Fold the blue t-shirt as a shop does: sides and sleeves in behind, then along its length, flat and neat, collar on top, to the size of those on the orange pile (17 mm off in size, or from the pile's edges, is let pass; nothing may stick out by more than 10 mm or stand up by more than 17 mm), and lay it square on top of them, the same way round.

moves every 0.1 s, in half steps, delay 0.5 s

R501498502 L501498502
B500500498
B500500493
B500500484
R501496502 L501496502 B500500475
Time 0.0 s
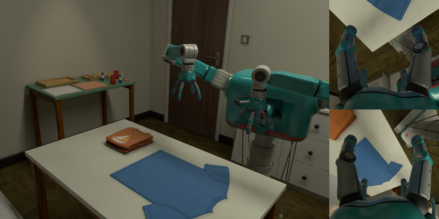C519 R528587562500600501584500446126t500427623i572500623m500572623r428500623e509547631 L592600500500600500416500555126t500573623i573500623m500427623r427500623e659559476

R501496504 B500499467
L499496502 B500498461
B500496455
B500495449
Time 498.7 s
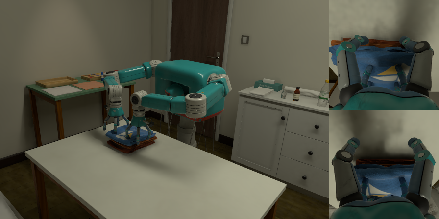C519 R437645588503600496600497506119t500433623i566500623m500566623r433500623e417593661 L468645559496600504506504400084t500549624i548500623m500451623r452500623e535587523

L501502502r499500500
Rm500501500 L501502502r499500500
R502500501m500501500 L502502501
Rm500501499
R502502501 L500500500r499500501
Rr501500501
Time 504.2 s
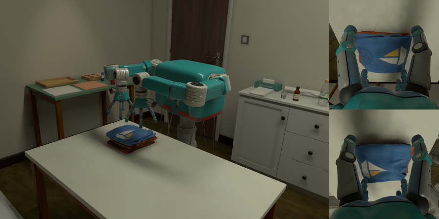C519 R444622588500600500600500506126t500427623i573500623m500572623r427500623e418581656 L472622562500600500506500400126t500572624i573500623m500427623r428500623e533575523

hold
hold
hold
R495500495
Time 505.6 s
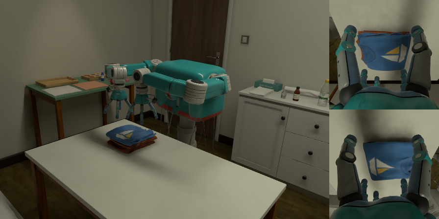C519 R440619581497600498600503506126t500427623i573500623m500572623r427500623e421578651 L473618563500600500505500400126t500572624i573500623m500427623r428500623e533572524

R477512463492500506500
R481512464494500507500
R485514465494502507500
R490514460
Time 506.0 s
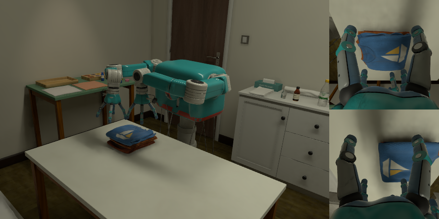C519 R433623571493600493600507505126t500427623i573500623m500572623r427500623e425579646 L473618563500600500505500400126t500572624i573500623m500427623r428500623e533572524

R493514459495500503500
R497516460495500505500
R500518465495502505500
R502518469496502505500
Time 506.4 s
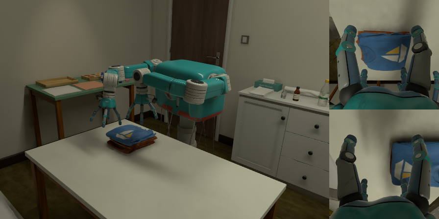C519 R428626562489599489599511504126t500427623i573500623m500572623r427500623e429580641 L473618563500600500505500400126t500572624i573500623m500427623r428500623e533572524

R503518474496500505500
R505520483
R507522491498500501500
R505524495
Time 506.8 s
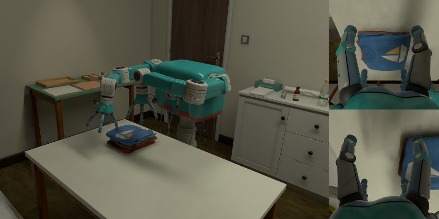C519 R426631553487598486599513503126t500427623i573500623m500572623r427500623e437581634 L473618563500600500505500400126t500572624i573500623m500427623r428500623e533572524

R505526497
R504522499
R506518502
R507514506501500498500
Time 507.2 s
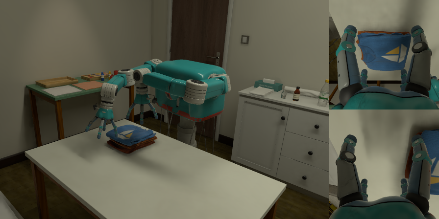C519 R426635548484597484599516502126t500427623i573500623m500572623r427500623e446583628 L473618563500600500505500400126t500572624i573500623m500427623r428500623e533572524

R506510508
R506504508502500499500
R506500508
R507498504
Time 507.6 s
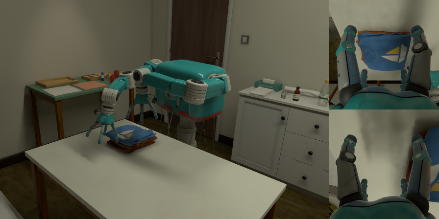C519 R427642547484597483599516501126t500427623i573500623m500572623r427500623e448586628 L473618563500600500505500400126t500572624i573500623m500427623r428500623e533572524

R505498505501500498500
R505496505
R505496505
R505498505502502499500
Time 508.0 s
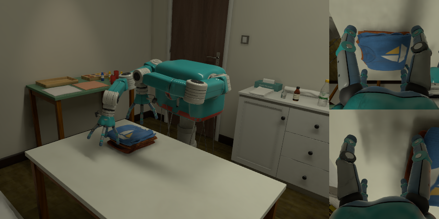C519 R428645548485598484599515501126t500427623i573500623m500572623r427500623e446588628 L473618563500600500505500400126t500572624i573500623m500427623r428500623e533572524

R505498505
R507498504
R505498505501500498500
R504498507
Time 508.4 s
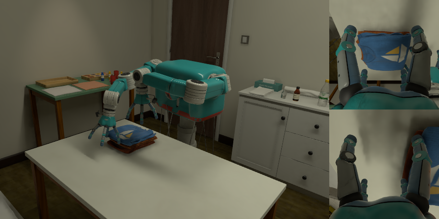C519 R429645549486598485599514502126t500427623i573500623m500572623r427500623e445588629 L473618563500600500505500400126t500572624i573500623m500427623r428500623e533572524

R507498506502500499500
R507498506
R505496505
R505498505
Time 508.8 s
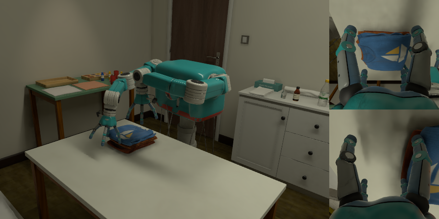C519 R430645550487598486599514501126t500427623i573500623m500572623r427500623e445588630 L473618563500600500505500400126t500572624i573500623m500427623r428500623e533572524

R505498505501500498500e496496501
Re498494499
hold
hold
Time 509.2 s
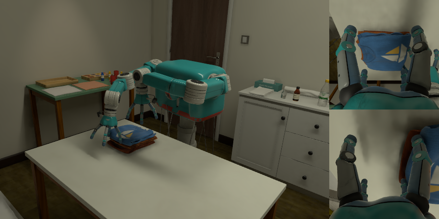C519 R431645551488598487599512501126t500427623i573500623m500572623r427500623e444588630 L473618563500600500505500400126t500572624i573500623m500427623r428500623e533572524

R500496500t500504500i496500500m500496500r505500500 L505496497
R499496498t500512500i488500500m500488500r512500500 L510496494
R496496493499500502500m500488500r512500500 L513496491
R494494490497500503500t500509500m500493500r507500500 L513496489501498502500
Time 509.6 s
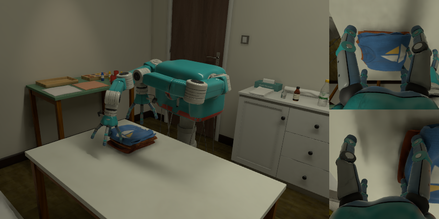C519 R432645551489599487599512501126t500427623i573500623m500572623r427500623e443588631 L473618563500600500505500400126t500572624i573500623m500427623r428500623e533572524

R492490492t500503501i493500501m500493501r508500501 L516494488
R491488493497498503500t500497500i499500500m500498500r502500500 L516494488501500502500
R495484495t500499499i499500499 L519494484
R499478498498500501500t500501499m500501499 L519496484501500502500
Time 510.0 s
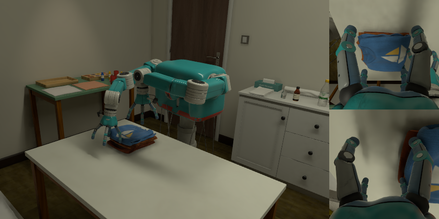C519 R431645551489599487599512501122t500432624i568500624m500567624r432500624e443588631 L473618563500600500505500400126t500572624i573500623m500427623r428500623e534572523

R501468498t500506500i492500500m500491500r509500500 L519496484503500503500
R498460499t500516501i477500500m500477499r524500499 L521494485
R500464500t500501500i501500500m500502500r499500500 L521494483501500502500
R503474503502500499500 L519494483
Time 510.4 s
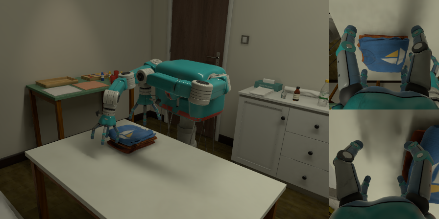C519 R429644549486598485599514502106t500438624i559500624m500558624r442500624e445587629 L477617559498600501506501400126t500572624i573500623m500427623r428500623e538572521

R515484513505500497500 L519496484502500501500
R532494526505498495500r493500499 L519496484501500502500
R548500544506498493500 L518494486501500502500
R560498554508498492500e452508537 L518494488502500501500
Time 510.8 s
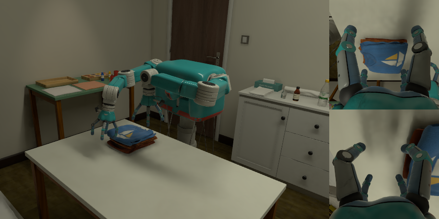C519 R429637548486598484599514502084t500448624i547500624m500546624r454500624e445584629 L481617556497600502506503400126t500572624i573500623m500427623r428500623e544572518

R565498558508498492500e460504532 L516496488502498501500
R565498556508498492500 L515496490501500502500
R557500549508498492500 L513494491501500502500
R547500540508498494500 L510496493
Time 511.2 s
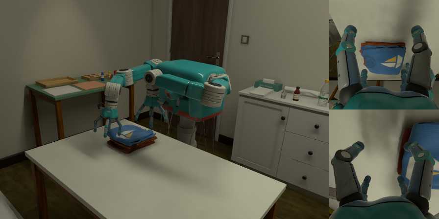C519 R432635551488598487599512503102t500442623i558500623m500558624r443500624e442583631 L484616552495600504506504400126t500572624i573500623m500427623r428500623e550572516

R540504534505500495500
R539508530505500495500
R534512526505500495500
R529514523505500495500
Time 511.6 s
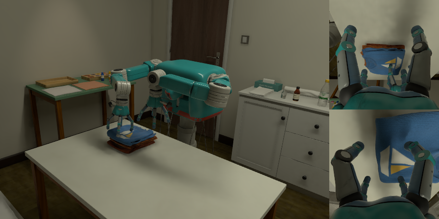C519 R447634564494600493600506505103t500442623i558500623m500559624r441500623e433584638 L488616549494600505506505400126t500572624i573500623m500427623r428500623e555572514

R519516516
R512516510503500497500
R507516504
R503516503 L502496501
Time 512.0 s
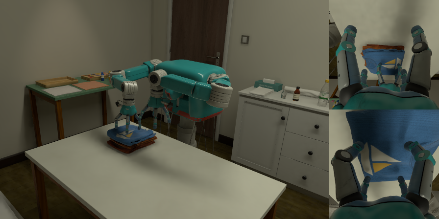C519 R456636571497600497600503506103t500442623i558500623m500559624r441500623e431587641 L489616548494600505506506400126t500572624i573500623m500427623r428500623e557572514

R501514502
R501512502
R502510501
R502506501
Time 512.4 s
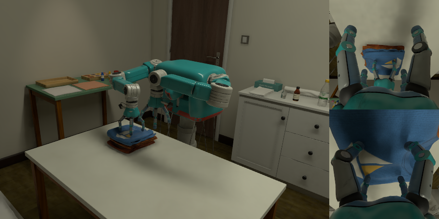C519 R459640574500600500600500506103t500442623i558500623m500559624r441500623e430590641 L489616548494600505506506400126t500572624i573500623m500427623r428500623e557572514

hold
hold
hold
hold
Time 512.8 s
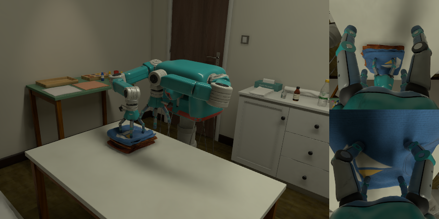C519 R459644574500600500600500506103t500442623i558500623m500559624r441500623e431592642 L489616548494600505506506400126t500572624i573500623m500427623r428500623e557572514

R499502502m500500499
R499506502
R502506501
R502506501
R501506502
R501506502
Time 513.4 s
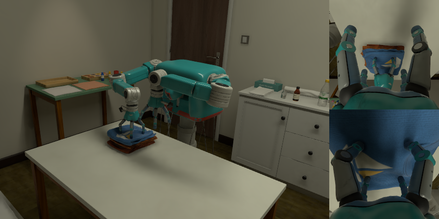C519 R460644574500600500600500506103t500442623i558500623m500559623r441500623e431592641 L489616548494600505506506400126t500572624i573500623m500427623r428500623e557572514

R500508500m500500501
Ri501500500
R501508502
R501510502
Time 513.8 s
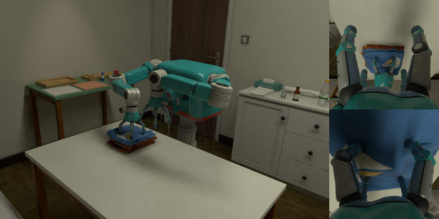C519 R460646574500600500600500506104t500441623i558500623m500559622r441500623e431593642 L489616548494600505506506400126t500572624i573500623m500427623r428500623e557572514

hold
hold
hold
hold
hold
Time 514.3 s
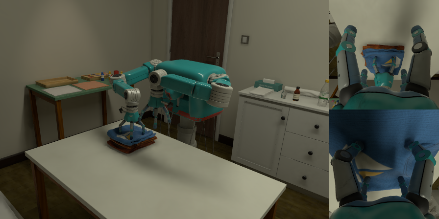C519 R460646574500600500600500506104t500441623i559500623m500559623r441500623e431593642 L489616548494600505506506400126t500572624i573500623m500427623r428500623e557572514

hold
hold
hold
hold
hold
hold
Ri500500501
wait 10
Ri500500499
hold
hold
hold
hold
Ri500500501
R501510502
R503510505
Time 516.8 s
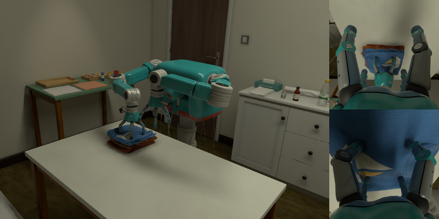C519 R460646574500600500600500506104t500441623i559500622m500559623r441500623e431593642 L489616548494600505506506400126t500572624i573500623m500427623r428500623e557572514

R505510505r499500501
R505512505
R506510508r500500501
R508510508500502500500m500501500
R508512508i501500501
R507512510502502499500
R509510511r502500500
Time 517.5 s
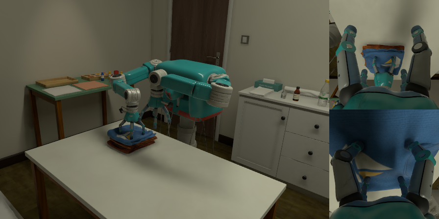C519 R460646574500600500600500506104t500441623i558500623m500559623r441500623e431593642 L489616548494600505506506400126t500572624i573500623m500427623r428500623e557572514

R510510509m500502500r503500500
R510510509500500500500i503500500r504500500
R509512511500502500500
Rm500503500r504500500
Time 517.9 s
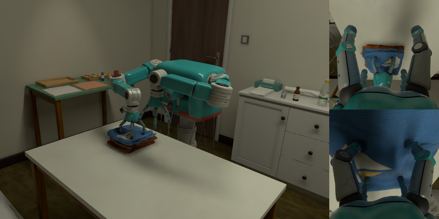C519 R460646575500600499600500504104t500441623i558500623m500558623r440500624e430594642 L489616548494600505506506400126t500572624i573500623m500427623r428500623e557572514

R508510508r505500501
Rt500502501i504500499
Ri505500499r505500501
hold
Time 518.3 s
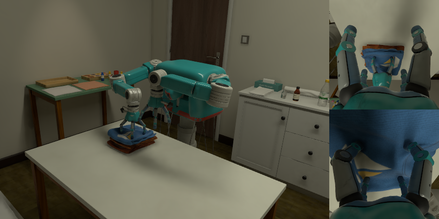C519 R461646576500600499600500503104t500440623i557500624m500558623r439500623e430594642 L489616548494600505506506400126t500572624i573500623m500427623r428500623e557572514

Rt500502500r505500501
Ri504500499m500504500r506500501
hold
Rt500503500
Rm500504499
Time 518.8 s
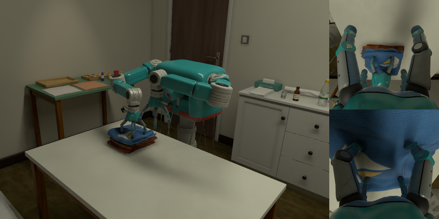C519 R461646576500600499600500502104t500440624i558500623m500558623r440500623e430594643 L489616548494600505506506400126t500572624i573500623m500427623r428500623e557572514

hold
Ri503500500m500505499
hold
hold
Ri502500500r506500500
hold
Rr506500501
hold
Ri501500500
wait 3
Ri501500501
hold
Rr505500501
hold
Rt500497501i505500500m500508500r500500502
R505506505t500487501i515500499m500518499r490500502 L501500502
R505502505i519500498m500520497r487500501 L502504501501500502500
R503496503t500488499i518500496m500517496r486500499 L500508500
R502490501t500493498i511500496r488500497 L501510498501500502500
R500484500m500499500r492500497 L500512500503500503500
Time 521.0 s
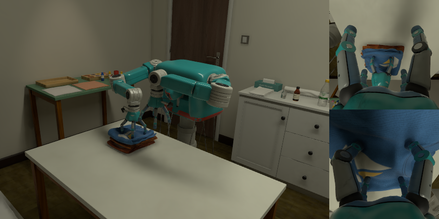C519 R461646576500600499600500502105t500441623i559500624m500560623r441500623e430594643 L489616548494600505506506400126t500572624i573500623m500427623r428500623e557572514

R500478500i496500501m500492503r495500498 L502514501503500503500
R500476500t500501500i495500502m500492503r501500500 L502516501503500503500
R500478500i495500501m500496501r503500501 L502518501503500505500
R499482502i499500499m500500499r504500501 L502520501503502505500
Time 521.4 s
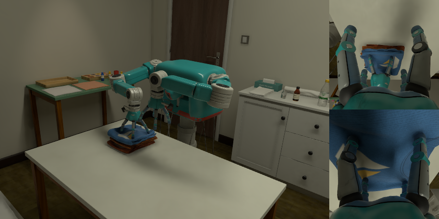C519 R462645577500600500600500503126t500428624i579500621m500581620r428500624e430594643 L489617548493600506506507400126t500572624i573500623m500427623r428500623e558573513

R499486504499500498500i502500498m500502498r502500500 L502520501503502503500
R488490513497500495500i503500497m500503497 L502520501503500503500
R475494524496498493500m500504497 L502520501503498503500
R461496535494498492500 L502518501503500505500
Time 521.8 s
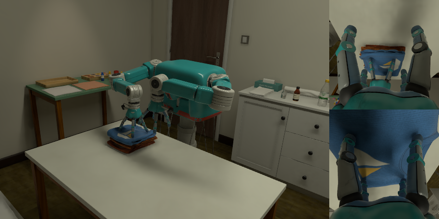C519 R462642577500600500600500503126t500426623i574500624m500573624r423500622e430592643 L489620548491599509506509401126t500572624i573500623m500427623r428500623e559575513

R450494544492498492500 L502520501503500505500
R442494552494498492500 L501520502
R437496555494498492500i501500500 L501520502501500502500
R437496553494498492500 L501520502503500503500
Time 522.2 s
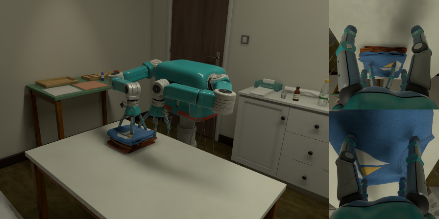C519 R460639578502600498600498503126t500427623i570500625m500570626r427500623e428591644 L489626548488599511505512401126t500572624i573500623m500427623r428500623e561579512

R440496552493498494500 L502520501503500503500
R450496544493500494500 L502520501503500503500
R461498535496500493500 L502520501503500505500
R472502525496498493500 L502524501503500505500
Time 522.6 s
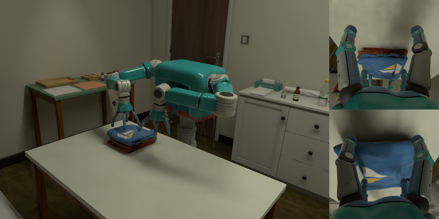C519 R448638588509599493600492505126t500427623i572500623m500573623r427500623e419593658 L489631548485598513505514401126t500572624i573500623m500427623r428500623e563582512

R483506518494498492500 L502524501503500505500
R487516515494500492500 L500528500505500505500
R488524513493500494500 L499528502505500505500
R490530512493500494500 L501528502505500505500
